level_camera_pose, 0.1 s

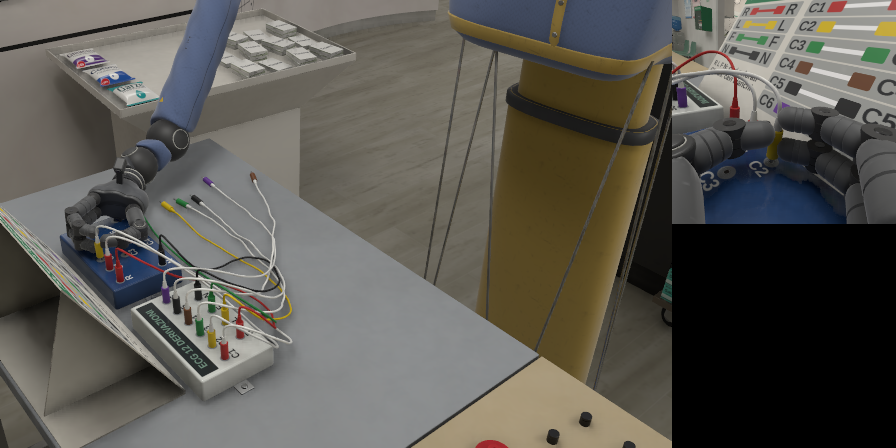R -392 757 1103, -8 3 -100, -99 -8 7, 1, tips 0 -19 160, 15 4 161, -15 5 162. Base. Camera 836, 2 54 84, 100 -3 0
R402689526492503400401492507001t500500500i500500500m500500500 B500500500

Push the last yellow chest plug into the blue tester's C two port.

R402690526492503400401492507000t500508496i500493496m500494496
